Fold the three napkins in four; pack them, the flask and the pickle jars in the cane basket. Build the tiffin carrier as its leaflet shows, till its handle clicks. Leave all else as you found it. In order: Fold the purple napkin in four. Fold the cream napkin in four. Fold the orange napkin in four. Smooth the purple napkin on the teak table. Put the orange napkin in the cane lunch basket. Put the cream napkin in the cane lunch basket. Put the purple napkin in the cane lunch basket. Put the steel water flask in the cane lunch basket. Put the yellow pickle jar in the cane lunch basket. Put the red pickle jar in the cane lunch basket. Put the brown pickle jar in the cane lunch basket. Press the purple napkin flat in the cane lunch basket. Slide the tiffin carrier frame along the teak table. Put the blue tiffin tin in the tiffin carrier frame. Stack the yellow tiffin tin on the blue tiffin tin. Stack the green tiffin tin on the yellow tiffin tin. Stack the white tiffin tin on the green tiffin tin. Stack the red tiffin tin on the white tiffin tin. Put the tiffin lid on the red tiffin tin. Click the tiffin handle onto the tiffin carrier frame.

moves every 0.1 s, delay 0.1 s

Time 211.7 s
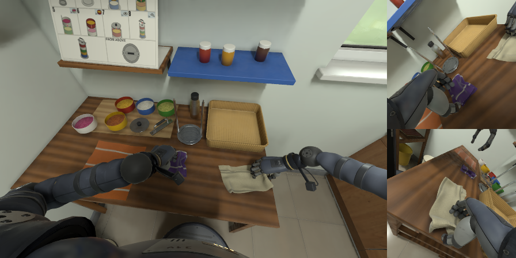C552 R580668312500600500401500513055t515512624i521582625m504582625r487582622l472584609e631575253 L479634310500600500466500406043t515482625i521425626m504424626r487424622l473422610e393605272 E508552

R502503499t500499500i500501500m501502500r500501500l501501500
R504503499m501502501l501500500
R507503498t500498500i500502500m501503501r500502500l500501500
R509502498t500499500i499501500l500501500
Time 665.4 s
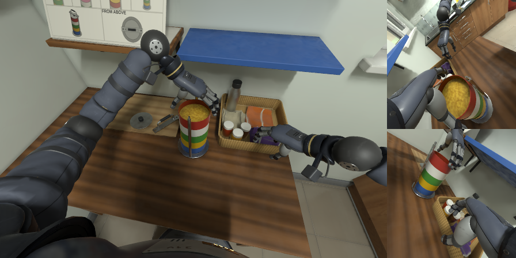C552 R563610315486597520446476581059t515510625i524584626m507584626r490540566l479539560e639557231 L501588340500600499402500521096t515526615i521380615m504380617r488379613l472384594e423583314 E508552

L487484502501499501500
L478490503
L472496505500500500500
L468498506
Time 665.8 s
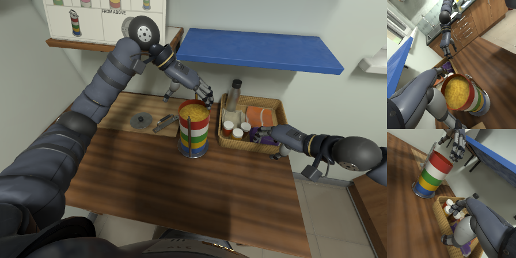C552 R563610316486597520446476580059t515510625i524584626m507584626r490540566l479539560e639557231 L493584342499600500402499520096t515526615i521380615m504380617r488379613l472384593e418580313 E508552

L469499506
L481499504
hold
hold
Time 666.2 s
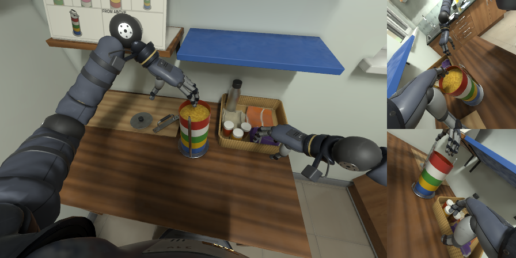C552 R563610316486597520446476581059t515510625i524584626m507584626r490540566l479539560e640557231 L484583343500600499402500520096t515526615i521380615m504380617r488379613l472384593e413580311 E508552

hold
L485499503
L470499507501499500500t500497502i500504503m500504502r500504503l500502502
L463502509501495499500t500495503i500502501m500502501
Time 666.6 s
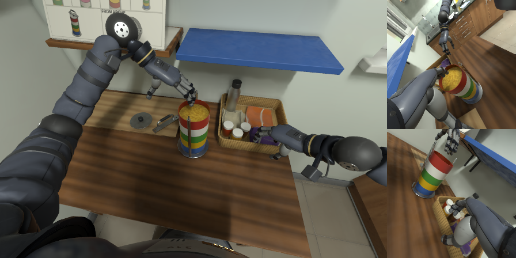C552 R563610315486597520446476580059t515510625i524584626m507584626r490540566l479539560e639557231 L478583345499600500402499519096t515526615i521381616m504380617r488380613l472385594e408579309 E508552

L463505509500491500500t500488505i500506502m500504501r500506504l500504504
L464507510500489500500t500498501i500505503m500505503r500505503l500504503
L465508511500489500500t500495503i500508505m500509505r500505503l500505504
L469515511500489500500t500495504i500507506m500508506r500505503l500504503
